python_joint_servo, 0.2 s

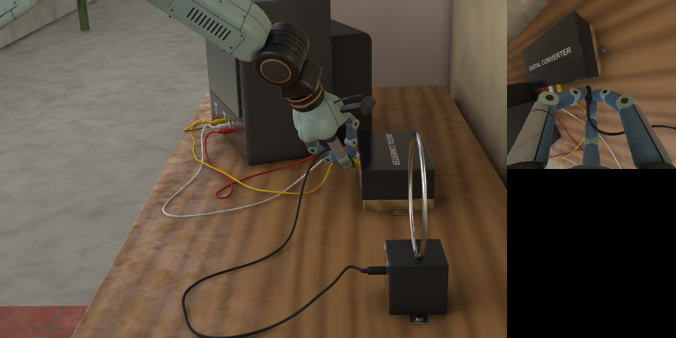R joints 30 47 72 -136 -31 -63, 654 -297 113, 55 4 -84, -84 0 -55, 6, tips 0 -16 146, 6 4 145, -8 4 145. Torso joints 252. Base. Camera -199 -1199 569, 55 76 -35, 79 -60 -6
arm.servo_j([0.516, 0.820, 1.257, -2.366, -0.549, -1.098])
arm.gripper.move(0.006)
arm.move_thumb(0.000, -0.016, 0.146)
arm.move_index(0.006, 0.004, 0.145)
arm.move_middle(-0.008, 0.004, 0.145)
torso.move(0.252)
base.move(0.000, 0.000, 0.000)

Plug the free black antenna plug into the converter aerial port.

arm.servo_j([0.463, 0.783, 1.330, -2.534, -0.396, -0.837])
arm.gripper.move(0.000)
arm.move_thumb(0.000, -0.004, 0.140)
arm.move_index(-0.005, -0.006, 0.136)
arm.move_middle(0.004, -0.003, 0.138)
